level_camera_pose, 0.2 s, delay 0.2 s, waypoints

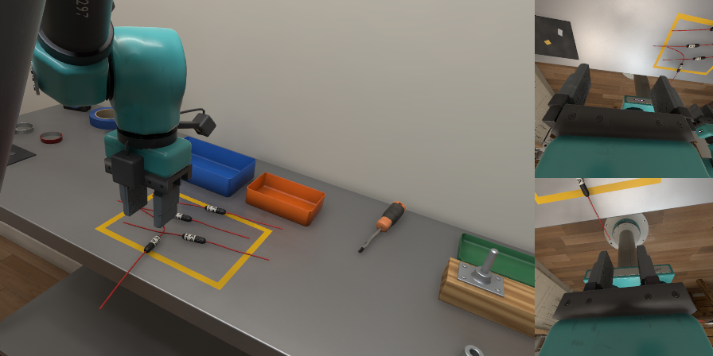R -120 311 444, 1 100 0, 91 -1 -41, 38. L -337 214 757, 0 100 0, 88 0 -48, 94. Camera 467, 6 48 87, 99 -12 0
R470578361501600500591499459038 L416553439500600500588500452094

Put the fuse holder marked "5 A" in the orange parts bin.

R457596361500600500591500460030
